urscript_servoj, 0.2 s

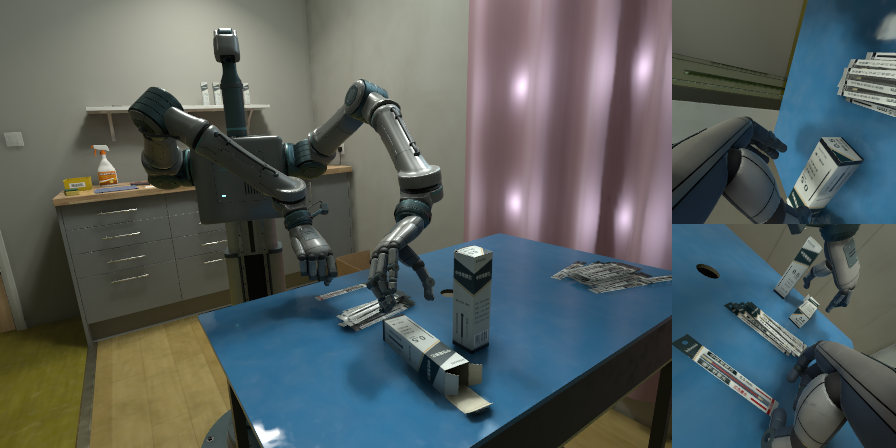R joints 122 -8 55 100 59 54 -95, 458 174 35, 0 0 -100, 94 34 0, 17, tips 17 23 105, 17 73 105, 7 37 87, -8 31 78, -19 33 70. L joints 130 27 5 77 52 -36 -135, 697 286 90, 56 15 -81, -25 97 0, 70, tips 15 -5 122, 21 -90 123, 4 -90 123, -12 -91 119, -28 -91 104. Torso joints 734. Camera 1237 88 357, -96 16 -23, 18 98 -6
servoj([2.1358, -0.1325, 0.9682, 1.7495, 1.0356, 0.9432, -1.6564]) # right
rq_move(207) # right
set_thumb([0.017, 0.023, 0.105]) # right
set_index([0.017, 0.073, 0.105]) # right
set_middle([0.007, 0.037, 0.087]) # right
set_ring([-0.008, 0.031, 0.078]) # right
set_little([-0.019, 0.033, 0.070]) # right
servoj([2.2744, 0.4759, 0.0862, 1.3414, 0.9071, -0.6355, -2.3588]) # left
rq_move(64) # left
set_thumb([0.015, -0.005, 0.122]) # left
set_index([0.021, -0.090, 0.123]) # left
set_middle([0.004, -0.090, 0.123]) # left
set_ring([-0.012, -0.091, 0.119]) # left
set_little([-0.028, -0.091, 0.104]) # left
set_torso([0.734])

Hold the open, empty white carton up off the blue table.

servoj([2.1368, -0.1309, 0.9687, 1.7520, 1.0351, 0.9431, -1.6553]) # right
set_thumb([0.017, 0.022, 0.105]) # right
set_index([0.017, 0.074, 0.105]) # right
set_little([-0.018, 0.032, 0.071]) # right
servoj([2.2358, 0.4784, 0.1026, 1.3039, 0.9040, -0.6560, -2.3618]) # left
